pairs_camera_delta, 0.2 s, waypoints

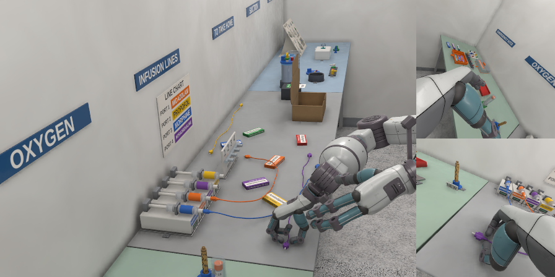R 257 342 1523, 0 98 18, -96 -5 29, 5, tips 24 40 133, 26 77 135, 9 55 93. L 265 130 1026, -64 23 74, 57 -51 65, 119, tips 21 13 152, 30 -130 154, 6 -130 154. Base. Camera 907, -7 -92 -38

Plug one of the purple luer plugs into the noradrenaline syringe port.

R: position x=+0 y=+2 z=+1 rotation rx=+0.0 ry=+0.1 rz=-0.1 grip=-4 thumb thumb_x=+0 thumb_y=+4 thumb_z=+0 index index_x=+0 index_y=-5 index_z=+0 middle middle_x=+0 middle_y=+0 middle_z=+0 | L: position x=-1 y=+1 z=+0 rotation rx=+0.0 ry=+0.0 rz=+0.0 | base forward=+0 left=+0 turn_left=+0.0
